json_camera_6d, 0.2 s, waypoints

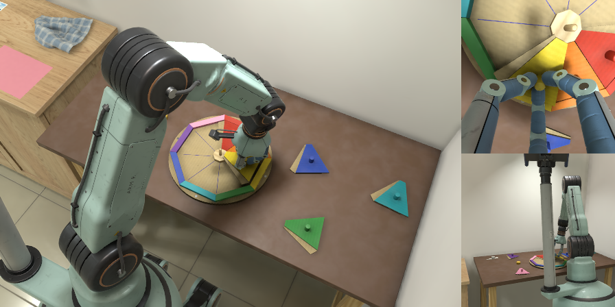R 37 17 1140, -12 49 86, 49 -73 48, 8, tips 0 -10 147, 12 7 147, -11 6 146. Base. Camera 1025, 0 -54 -84
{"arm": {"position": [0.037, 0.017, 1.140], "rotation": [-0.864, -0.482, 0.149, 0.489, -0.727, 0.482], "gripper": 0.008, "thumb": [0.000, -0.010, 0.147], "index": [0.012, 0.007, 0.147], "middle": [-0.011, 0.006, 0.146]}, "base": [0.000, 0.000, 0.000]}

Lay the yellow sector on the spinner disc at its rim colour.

{"arm": {"position": [0.037, 0.017, 1.140], "rotation": [-0.864, -0.481, 0.149, 0.488, -0.728, 0.481], "gripper": 0.000, "thumb": [0.000, -0.004, 0.144], "index": [0.004, 0.001, 0.143], "middle": [-0.004, 0.004, 0.142]}, "base": [0.000, 0.000, 0.000]}
